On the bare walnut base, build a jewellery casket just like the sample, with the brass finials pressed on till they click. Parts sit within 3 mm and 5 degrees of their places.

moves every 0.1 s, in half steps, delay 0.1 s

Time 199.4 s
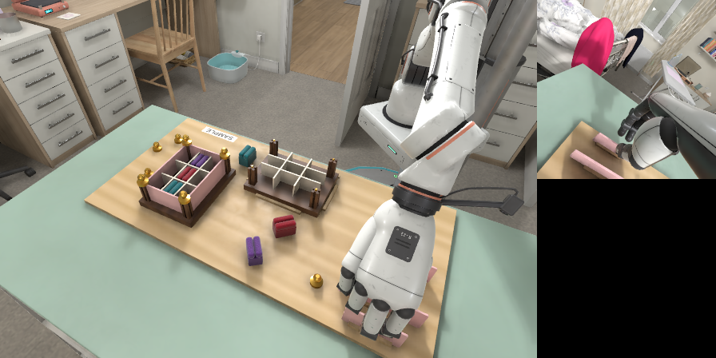C545 R546635306499600501451501413013t522549677i534584678m509583678r486557594l470555584e597552432

hold
R501496503498500499500
hold
hold
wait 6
R502510504
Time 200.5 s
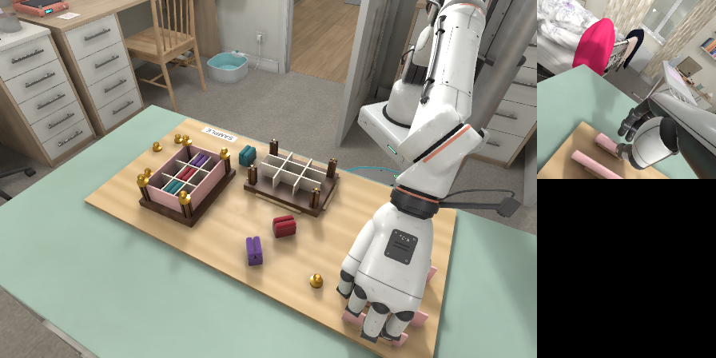C545 R546635306500600500452500412013t522549677i534584678m509583678r486557594l470555584e597552432

R501522505500498500500
R501532505
R500530504
R502524504
R501516503
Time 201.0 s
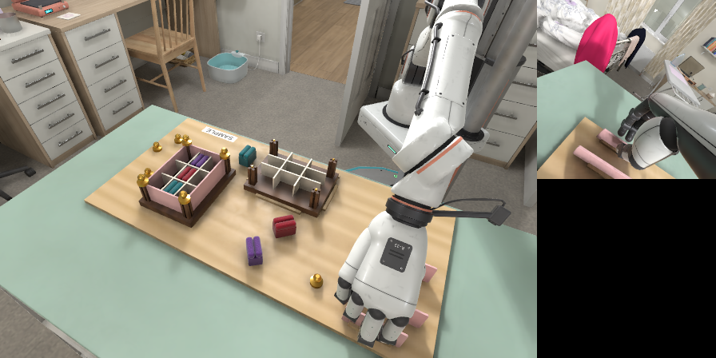C545 R546642307500600501452500412013t522549677i534584678m509583678r486557594l470555584e597553431

R501508503
hold
hold
hold
Rt500505500i500494500m500494500
hold
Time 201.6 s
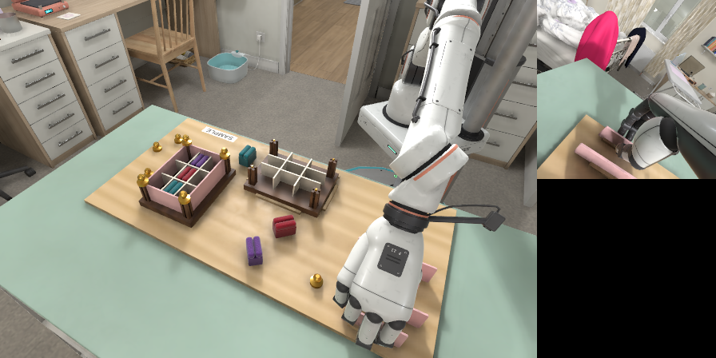C545 R546644307500600500452500412011t522550677i534583678m509582678r486557594l470555584e597553431

Rt500505500i500494500m500494500
Rt500505500i500494500m500494500
Rt500501499i500499499m500498499
Rt500506498i499497499m500497498r500501499l500500499
Rt501512495i498496497m499495496r500500496l500500496
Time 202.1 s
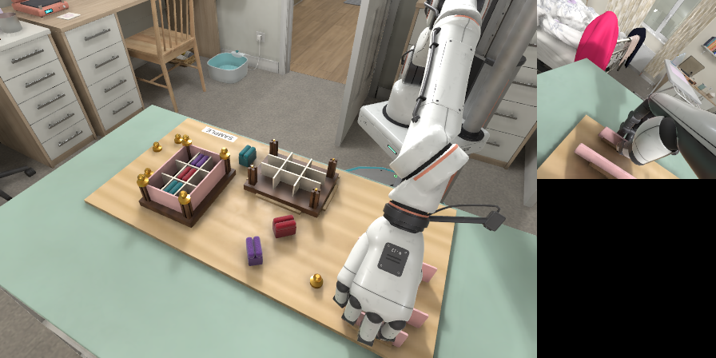C545 R546644307500600500452500412001t522554677i534577678m509576678r486557593l470555584e597553431

Rt501516495i498493498m499493497l501501496
Rt501514495r500500496l501501496
R501486503i499493498m499493497r500500496l501501496
R502468504r500500496
R496450514500506500500r500501496l500501497
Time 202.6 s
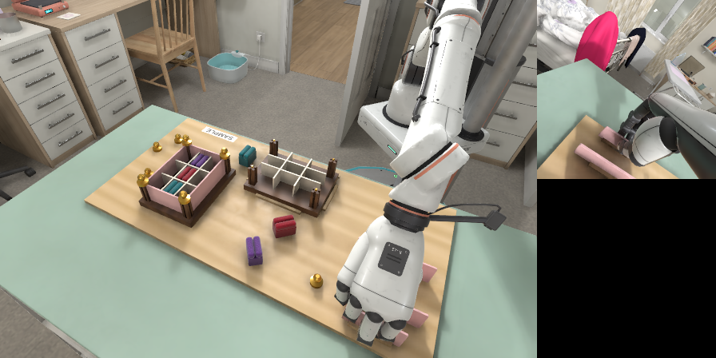C545 R546641307500600500452500412000t521556676i533576678m508576678r486557587l470557578e597553432

R486442531500512500500r500501496l500501497
R474440552500520500500
R466446571503528499500r499501496l500501497
R462454582503534499500
R461464584503536499500
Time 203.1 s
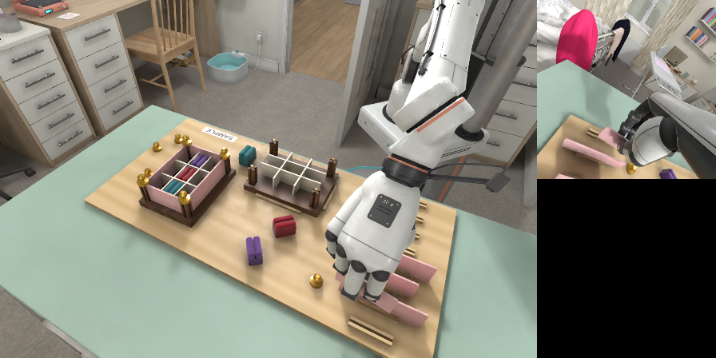C545 R539627321501600500435500424000t521556676i534576678m508576678r486558581l469558573e599543443

R461470584504534498500r500502498l500501499
R460474585505534499500
R459478587505536499500
R460480585505536499500r499502499
R459484583504534500500
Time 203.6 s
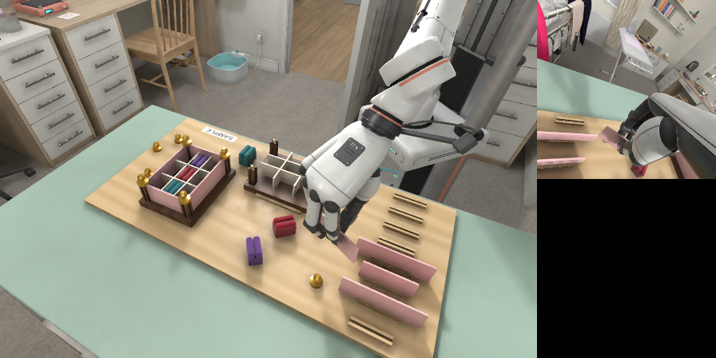C545 R529621344503600500414503450000t521556676i534576678m508576678r486560580l469559572e602535454

R458486584503534499500
R460486585504534498500
R460488585504534498500
R460490585505536499500
R460492585504536498500
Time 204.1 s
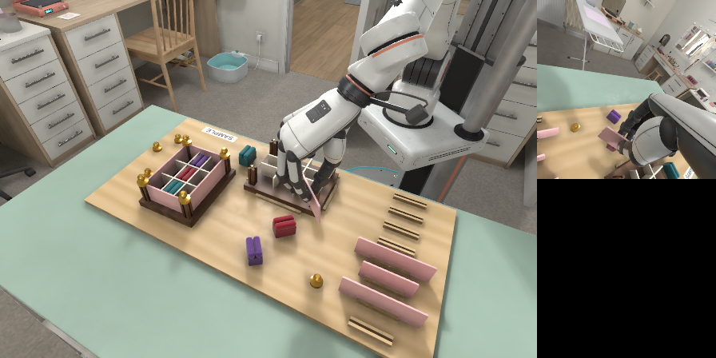C545 R518618366505600500402505480000t521556676i534576678m508576678r485561579l469560572e603532463

R460494585503534499500
R460496585503534499500
R459496587504536498500
R458498584504534498500
R458502584504534498500
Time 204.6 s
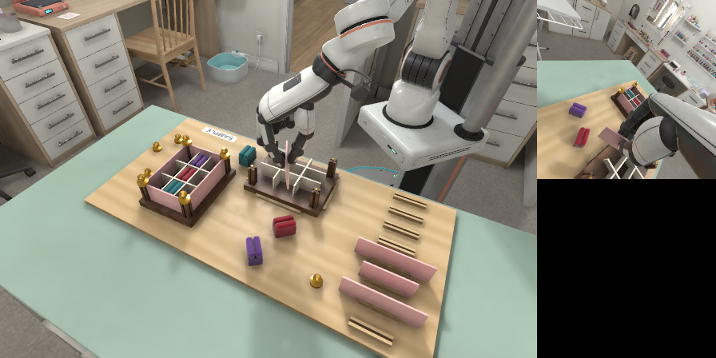C545 R507617389507600498401507513000t521556676i534576678m508576678r485561579l469560572e603530468

R461504584501534498500
R464506578501532498500
R468510572503530499500
R472514560503526499500
R477518552503522499500
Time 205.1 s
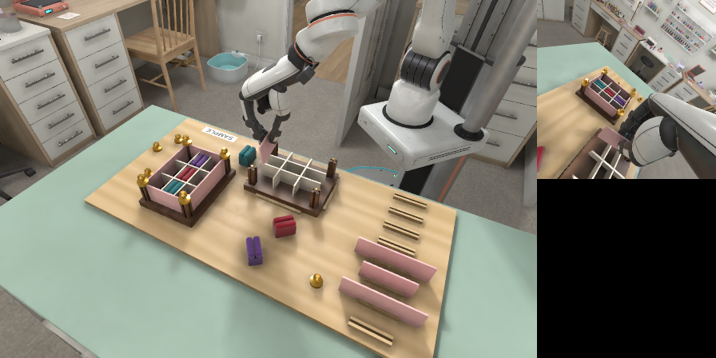C545 R498619408508600496409509540000t521556676i534576678m508576678r485561579l469560572e600530471

R483520537503514499500
R491522520
R498518508502502501500
hold
hold
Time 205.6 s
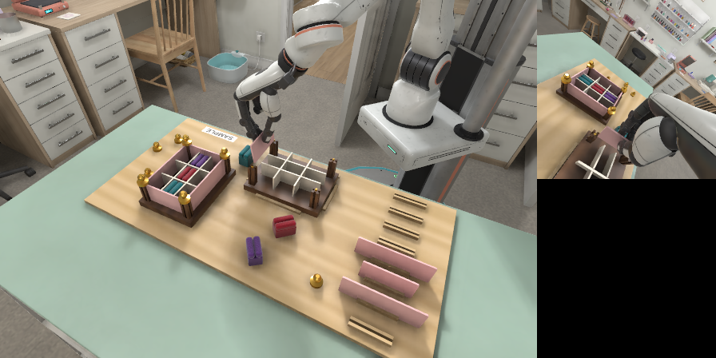C545 R496624413508600496412509546000t521556676i534576678m508576678r485561579l469560572e598531471

hold
Rt501513496i498493497l501499502
hold
Rl501499502
Rl501500503
hold
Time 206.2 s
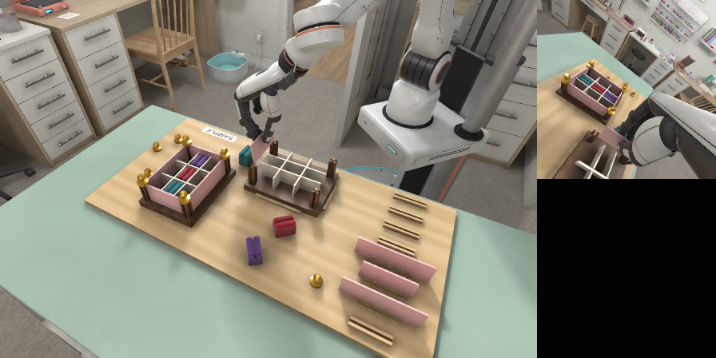C545 R496624413508600496412509546000t521556676i533576678m508576678r485561580l469559574e598531471

hold
hold
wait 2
R504500500500498507500
R506504497504496514500
R505504499
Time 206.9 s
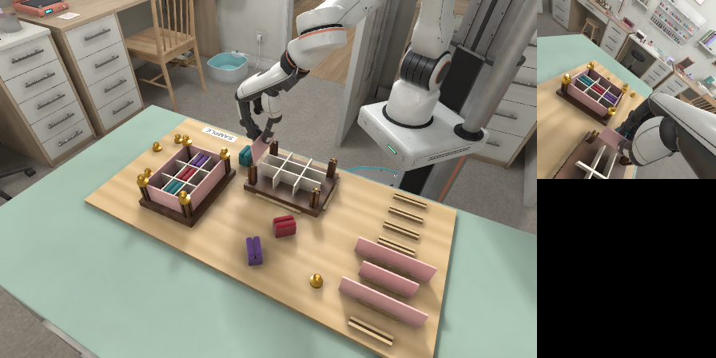C545 R496624413503600498411504545000t521556676i533576678m508576678r485561580l469559576e600530471

R502504501502500504500
R500504504
R500508504
R502508504501500503500
R504506500502500504500
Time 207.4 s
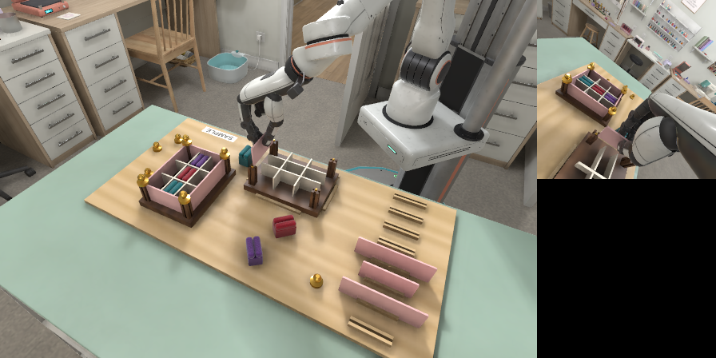C545 R496626413501600499411501545000t521556676i533576678m508576678r485561580l469559576e600530471

R504502500
hold
R501498503499500502500
hold
hold
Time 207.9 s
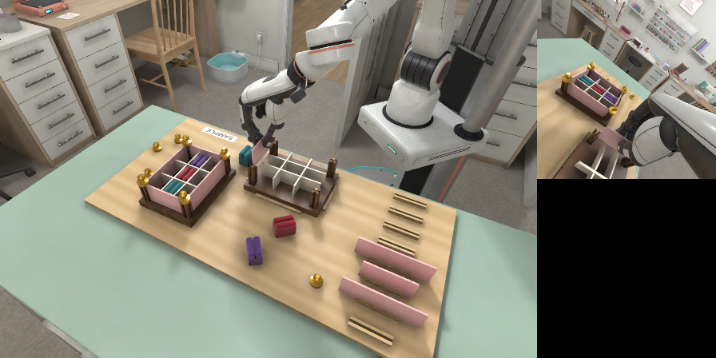C545 R496627413499600500411499545000t521556676i533576678m508576678r485561580l469559576e600530470

hold
R502502501502500501500
R502506501502502504500
R502504501502502504500
R501500503
hold
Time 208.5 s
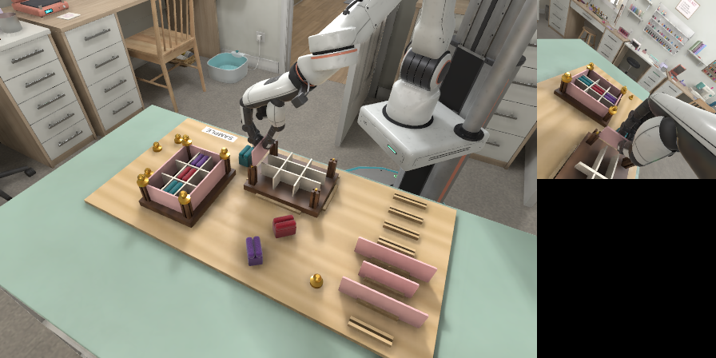C545 R496628413497600502411497546000t521556676i533576678m508576678r485561580l469559576e600530470

hold
hold
R504498500501500503500
R507500500503502506500
R507506500503502506500
R505514499502500504500
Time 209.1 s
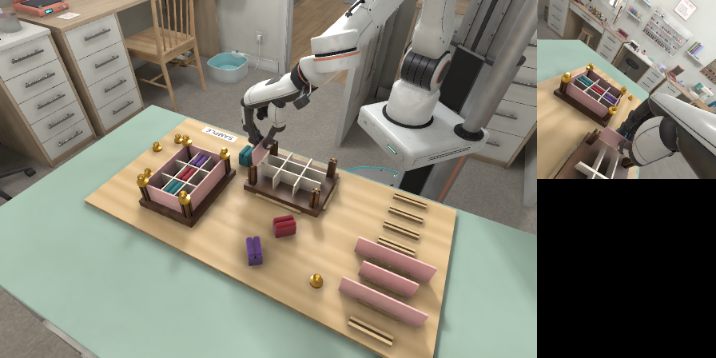C545 R497628413494600503412494547000t521556676i533576678m508576678r485561580l469559576e600530469

R502518501
R501520503499500497500
R500522504
R501524503
R501524503
